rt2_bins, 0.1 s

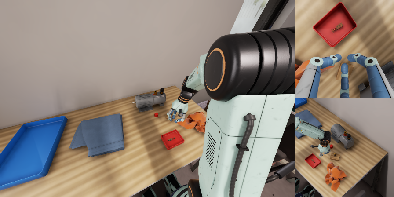R 297 -198 97, 3 22 -97, 98 16 7, 19, tips 0 -18 145, 15 8 145, -15 9 145. Base. Head -34 40. Camera 54 163 608, 64 -42 -64, -55 -83 0

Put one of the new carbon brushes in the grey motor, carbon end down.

0 139 118 130 118 130 133 228 128 130 128 125 126 127 130 126 127 128 128 128 128 128
